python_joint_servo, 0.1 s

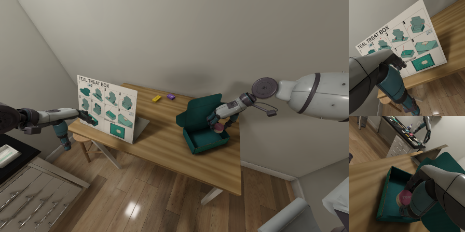R joints 108 99 -97 126 114 -48 -57, 463 -401 109, 6 3 -100, 38 92 5, 43, tips 22 23 153, 30 89 155, 6 85 154. L joints 65 55 -33 121 63 -77 12, 658 228 157, 0 1 -100, -82 57 1, 119, tips 21 14 152, 29 -128 154, 6 -131 154. Torso joints 447. Base. Head -24 46. Camera 205 -33 584, 64 -28 -72, -40 -91 0
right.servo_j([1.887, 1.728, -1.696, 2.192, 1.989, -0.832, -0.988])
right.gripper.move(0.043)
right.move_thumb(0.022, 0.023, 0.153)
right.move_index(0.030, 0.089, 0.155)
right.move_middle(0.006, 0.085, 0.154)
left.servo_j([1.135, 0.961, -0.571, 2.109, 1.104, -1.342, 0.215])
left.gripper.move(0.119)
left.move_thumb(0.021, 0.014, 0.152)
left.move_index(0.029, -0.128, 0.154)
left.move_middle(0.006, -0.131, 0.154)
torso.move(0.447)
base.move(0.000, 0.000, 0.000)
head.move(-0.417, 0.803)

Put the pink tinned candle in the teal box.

right.servo_j([1.856, 1.668, -1.674, 2.264, 1.916, -0.789, -0.880])
right.gripper.move(0.028)
right.move_thumb(0.023, 0.033, 0.151)
right.move_index(0.030, 0.083, 0.154)
right.move_middle(0.006, 0.081, 0.154)
left.servo_j([1.134, 0.962, -0.571, 2.109, 1.104, -1.341, 0.215])
left.move_index(0.030, -0.129, 0.154)
left.move_middle(0.005, -0.131, 0.154)
